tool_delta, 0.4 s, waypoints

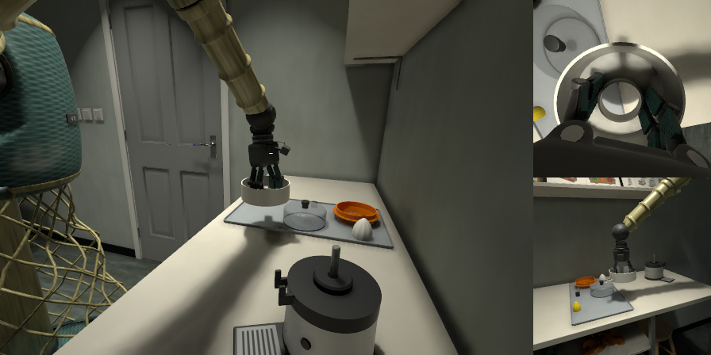R 6 235 696, 10 99 -8, -71 1 -71, 68. Base. Camera 1233, 1 26 96, 100 -2 0

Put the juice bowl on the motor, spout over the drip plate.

R597550454507500449482 B500500500
